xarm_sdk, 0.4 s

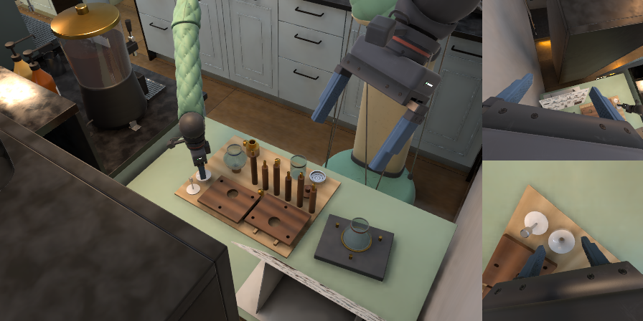R 836 -350 61, 0 0 -100, -61 -79 0, 70. L 1131 295 773, 56 -20 -81, -40 -91 -6, 110. Camera 1534 449 1164, -53 -46 -72, -60 80 -7
right.set_servo_cartesian([835.6, -350.1, 60.9, -179.9, 0.0, -37.6])
right.set_gripper_position(541)
left.set_servo_cartesian([1130.8, 295.3, 773.2, -176.0, -36.0, -26.1])
left.set_gripper_position(850)

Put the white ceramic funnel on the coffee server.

right.set_servo_cartesian([835.5, -349.0, 29.7, -180.0, -0.1, -37.6])
left.set_servo_cartesian([1131.3, 295.3, 773.0, -176.0, -36.0, -26.1])
